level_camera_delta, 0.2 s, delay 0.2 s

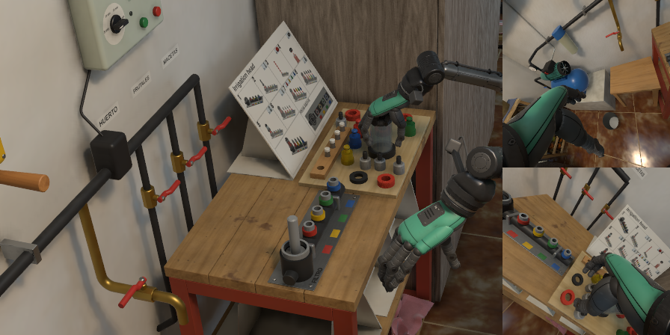R 206 1057 1712, -3 100 0, -96 -2 29, 53, tips 15 12 124, 24 81 125, 7 81 125, -10 40 66, -21 39 60. L 178 895 1039, 0 100 0, 99 0 15, 96, tips 15 12 123, 21 -106 124, 4 -106 125, -13 -107 122, -28 -104 102. Base. Camera 1970, -6 54 84, 99 11 0

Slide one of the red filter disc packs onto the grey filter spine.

R511562516500506500500t500499500i500500500m500500500r500500500l500500500 L500500500500500500500 B500500500
